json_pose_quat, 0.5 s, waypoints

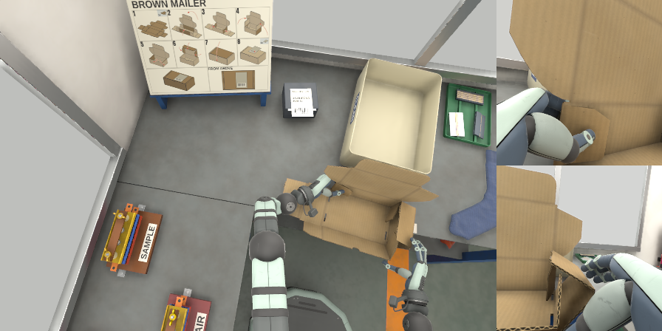R 435 -137 883, 71 44 -54, 69 -58 43, 81, tips 13 -16 100, 17 92 102, 3 93 103, -10 95 100. L 606 40 861, -1 -93 -36, -94 13 -31, 2, tips 14 -35 101, 18 -51 106, 3 -47 105, -10 -44 101. Base. Camera 304 302 1827, 32 6 -94, 17 -98 0
{"right": {"position": [0.435, -0.137, 0.883], "rotation": [0.002, -0.750, -0.458, -0.477], "gripper": 0.081, "thumb": [0.013, -0.016, 0.100], "index": [0.017, 0.092, 0.102], "middle": [0.003, 0.093, 0.103], "ring": [-0.010, 0.095, 0.100]}, "left": {"position": [0.606, 0.040, 0.861], "rotation": [0.329, 0.474, -0.676, 0.458], "gripper": 0.002, "thumb": [0.014, -0.035, 0.101], "index": [0.018, -0.051, 0.106], "middle": [0.003, -0.047, 0.105], "ring": [-0.010, -0.044, 0.101]}, "base": [0.000, 0.000, 0.000]}

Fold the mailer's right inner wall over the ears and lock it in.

{"right": {"position": [0.446, -0.146, 0.881], "rotation": [0.035, -0.791, -0.380, -0.478], "index": [0.017, 0.093, 0.101], "ring": [-0.010, 0.095, 0.099]}, "left": {"position": [0.604, 0.039, 0.856], "rotation": [0.330, 0.475, -0.678, 0.454], "gripper": 0.000, "thumb": [0.008, -0.045, 0.097], "index": [0.017, -0.038, 0.102], "middle": [0.004, -0.041, 0.102]}}
